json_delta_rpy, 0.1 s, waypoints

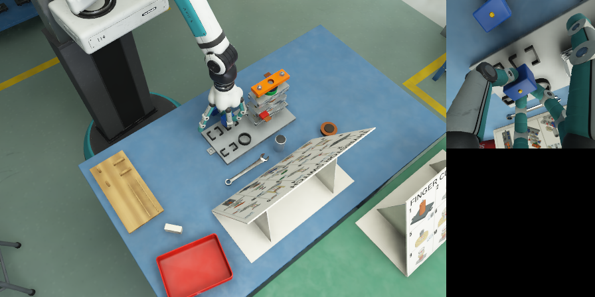R 563 120 76, 11 1 -99, 99 4 11, 24, tips 0 -19 146, 89 -29 145, 11 17 146, -11 17 146, -94 -30 144. Base. Camera 1035 -326 1025, -36 33 -87, 67 74 0

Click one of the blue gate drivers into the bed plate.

{"arm": {"position": {"x": -3.2, "y": 14.9, "z": -13.3}, "rotation": {"roll": 0.7, "pitch": -0.3, "yaw": -7.7}, "grip": 0.06, "thumb": {"thumb_x": 0.0, "thumb_y": 25.0, "thumb_z": -16.1}, "index": {"index_x": 0.6, "index_y": -0.3, "index_z": -0.4}, "middle": {"middle_x": -8.9, "middle_y": -19.8, "middle_z": -12.8}, "ring": {"ring_x": 9.3, "ring_y": -19.7, "ring_z": -12.0}, "little": {"little_x": 0.1, "little_y": 0.1, "little_z": 0.1}}, "base": {"forward": -0.6, "left": -0.2, "turn_left": 0.0}}
